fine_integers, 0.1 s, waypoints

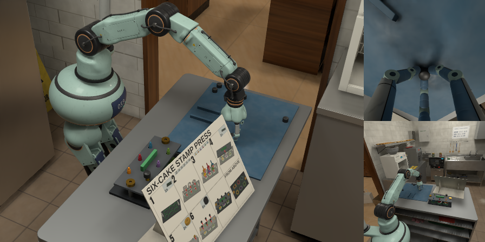R 615 -152 22, 0 0 -100, 100 3 0, 20, tips 0 -18 146, 16 9 146, -16 9 146. Base. Camera 859 -1611 1211, -23 76 -61, 95 30 2
61523,-15220,2223,21835,22565,-17,2024,0,-1787,14603,1558,890,14601,-1614,914,14579,0,0,0

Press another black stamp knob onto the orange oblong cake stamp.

61529,-15230,2191,21787,22515,66,524,0,-1379,14451,992,595,14350,-1114,595,14332,26,47,-4
